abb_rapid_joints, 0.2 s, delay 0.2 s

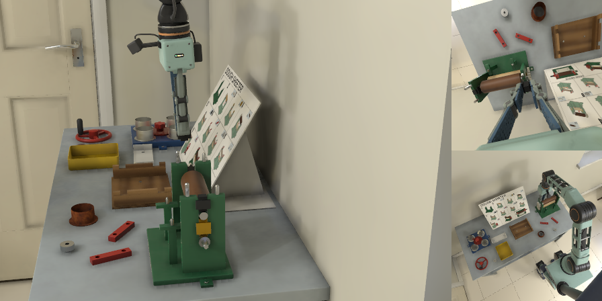R joints 13 33 7 80 -4 64 -8, 599 -82 255, 5 0 -100, -5 100 0, 20. Torso joints 403. Base. Camera 477 -1395 658, 15 93 -33, 99 -16 -1
MoveAbsJ [12.9,33.2,6.9,80.2,-3.9,63.8,-8.3], vmax, fine, tool0;
g_MoveTo 19.8;
Set_torso [403.4];
Set_base [0.0,0.0,0.0];

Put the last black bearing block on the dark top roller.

MoveAbsJ [12.8,35.7,6.0,78.0,-3.9,63.0,-6.7], vmax, fine, tool0;
g_MoveTo 0.0;
Set_base [0.0,0.1,0.0];
